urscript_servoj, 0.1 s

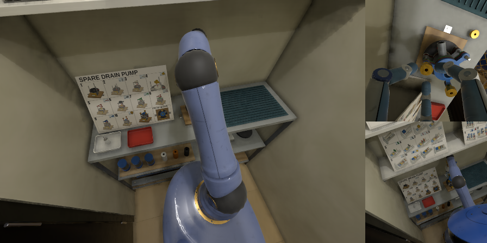R joints -22 35 -38 81 21 71 172, 575 -26 158, 0 -1 -100, -99 17 0, 36, tips 0 -26 147, 22 12 146, -23 13 147. Torso joints 511. Base. Head -11 55. Camera 12 139 675, 57 -11 -82, -18 -98 0
servoj([-0.3792, 0.6069, -0.6560, 1.4145, 0.3667, 1.2451, 3.0078])
rq_move(191)
set_thumb([0.000, -0.026, 0.147])
set_index([0.022, 0.012, 0.146])
set_middle([-0.023, 0.013, 0.147])
set_torso([0.511])
set_base([0.000, 0.000, 0.0000])
set_head([-0.1848, 0.9528])

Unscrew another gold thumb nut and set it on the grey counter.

servoj([-0.3822, 0.6146, -0.6546, 1.4411, 0.3739, 1.2082, 3.0036])
set_index([0.022, 0.013, 0.146])
set_base([0.000, 0.000, -0.0001])
